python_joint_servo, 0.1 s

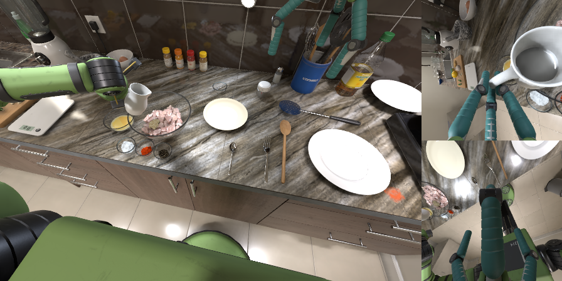R joints 142 21 -113 83 -43 97 -125, 431 -87 1278, 0 0 -100, 0 -100 0, 102. L joints 115 70 -121 123 44 -89 -118, 505 425 1068, 51 56 -65, 26 -82 -50, 12. Torso joints 771. Camera 122 15 1429, 57 12 -81, 20 -98 0
right.servo_j([2.486, 0.375, -1.966, 1.451, -0.747, 1.692, -2.189])
right.gripper.move(0.102)
left.servo_j([2.011, 1.222, -2.118, 2.143, 0.773, -1.550, -2.064])
left.gripper.move(0.012)
torso.move(0.771)

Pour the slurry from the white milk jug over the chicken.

right.servo_j([2.487, 0.377, -1.966, 1.454, -0.747, 1.691, -2.188])
left.servo_j([2.015, 1.225, -2.115, 2.148, 0.778, -1.552, -2.063])
left.gripper.move(0.000)
